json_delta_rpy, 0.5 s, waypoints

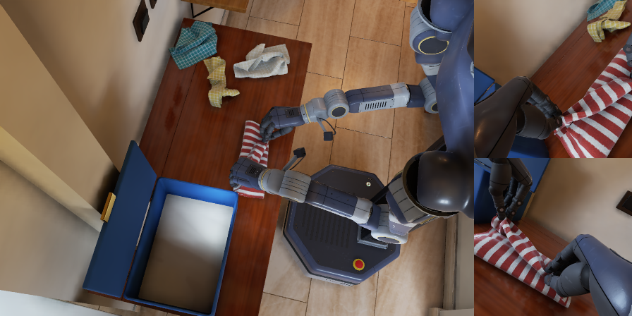R 414 -23 41, 44 32 -84, 84 19 51, 0, tips 14 39 124, 21 50 126, 3 49 125, -13 47 121, -28 49 110. L 456 128 75, 19 -6 -98, -93 32 -20, 0, tips 15 -39 125, 20 -51 126, 4 -50 126, -13 -47 122, -28 -49 109. Base. Camera 402 538 1233, 7 -37 -93, -97 -23 2

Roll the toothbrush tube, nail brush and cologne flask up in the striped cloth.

{"right": {"position": {"x": -0.1, "y": -0.1, "z": 0.0}, "thumb": {"thumb_x": 5.1, "thumb_y": 30.6, "thumb_z": -15.3}, "index": {"index_x": -2.0, "index_y": -19.1, "index_z": -8.9}, "middle": {"middle_x": 1.5, "middle_y": -8.5, "middle_z": -4.6}, "ring": {"ring_x": 0.0, "ring_y": -0.1, "ring_z": 0.0}, "little": {"little_x": 0.1, "little_y": 0.0, "little_z": 0.0}}, "left": {"position": {"x": -21.8, "y": 1.6, "z": -10.8}, "rotation": {"roll": -2.0, "pitch": -6.4, "yaw": 7.4}, "thumb": {"thumb_x": 4.1, "thumb_y": -32.0, "thumb_z": -15.7}, "index": {"index_x": -1.3, "index_y": 20.1, "index_z": -8.7}, "middle": {"middle_x": 0.6, "middle_y": 9.1, "middle_z": -4.7}, "ring": {"ring_x": 0.0, "ring_y": -0.7, "ring_z": 0.0}, "little": {"little_x": 0.2, "little_y": 0.1, "little_z": -0.1}}, "base": {"forward": -0.1, "left": 0.0, "turn_left": 0.0}}
